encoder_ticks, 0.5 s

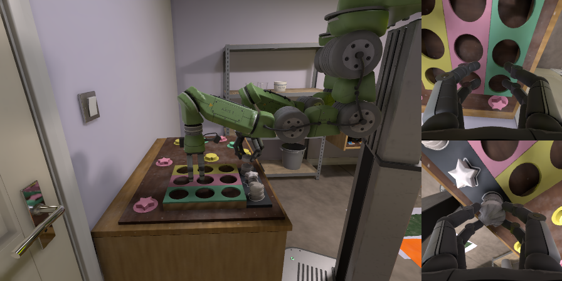R joints -45 -22 86 47 57 -143 114, 367 88 100, 0 0 -100, 97 -23 0, 36, tips 18 -26 146, 18 25 146, -18 26 146, -18 -24 146. L joints 15 -14 84 39 55 -141 -20, 496 309 105, 0 -1 -100, -50 87 0, 41, tips 19 29 146, 18 -29 147, -18 -30 147, -18 29 147. Torso joints 729. Base. Camera 171 895 456, 39 -86 -33, -91 -40 -3
1539,1799,3025,2580,2694,416,3350,36,18,-26,146,18,25,146,-18,26,146,-18,-24,146,2219,1890,3005,2495,2677,438,1820,41,19,29,146,18,-29,147,-18,-30,147,-18,29,147,729,0,0,2048

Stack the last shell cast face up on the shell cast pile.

1539,1804,2977,2603,2661,455,3305,21,18,-18,144,18,14,144,-18,15,143,-18,-14,144,2219,1892,3004,2494,2677,439,1820,41,19,29,146,18,-29,147,-18,-29,147,-18,29,147,729,0,0,2048
